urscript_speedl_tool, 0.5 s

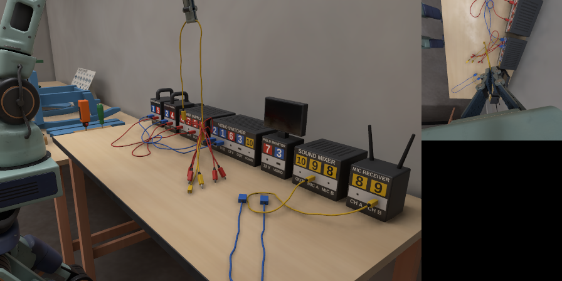R -57 -51 1050, 17 98 4, 44 -11 89, 2. Base. Camera 415, 0 30 95, 100 0 0

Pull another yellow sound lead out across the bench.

speedl(in_tool([0.141, -0.061, 0.080, 0.21, 0.12, -0.02]), a=5)
rq_move(255)
set_base([0.000, 0.000, 0.000])
